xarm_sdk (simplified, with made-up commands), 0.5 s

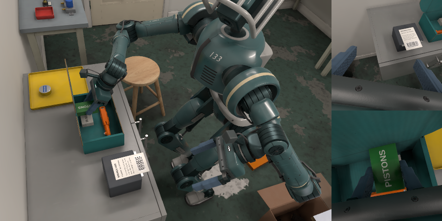R 560 -43 80, 54 -1 -84, -1 -100 1, 49. L 325 400 257, 74 -20 -64, -37 -91 -15, 110. Base. Camera 590 692 906, -29 -59 -76, -94 33 11
right.set_servo_cartesian([559.7, -43.0, 80.4, 179.6, -32.9, -0.2])
right.set_gripper_position(377)
left.set_servo_cartesian([324.7, 399.7, 257.4, -166.4, -48.9, -32.6])
left.set_gripper_position(850)
base.move(0.0, 0.0, 0.0)

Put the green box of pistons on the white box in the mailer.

right.set_servo_cartesian([560.4, -43.0, 41.1, 179.6, -32.9, -0.3])
right.set_gripper_position(492)
left.set_servo_cartesian([324.7, 399.5, 257.5, -166.4, -49.0, -32.6])
base.move(0.1, -0.1, 0.0)
